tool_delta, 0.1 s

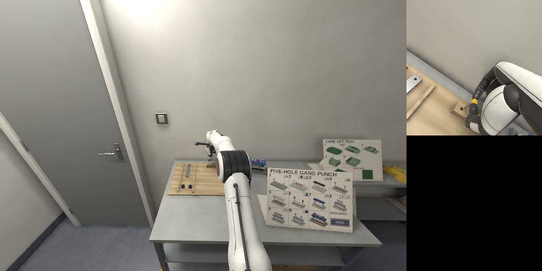R 50 658 877, 1 100 0, 1 0 100, 1, tips 24 50 154, 26 81 157, 9 63 92, -14 59 82, -31 58 74. Base. Camera 756, 0 46 89, 100 0 0

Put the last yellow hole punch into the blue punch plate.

R500500495500500500499t500503499i500497499m500500500r500500500l501500501 B500500500
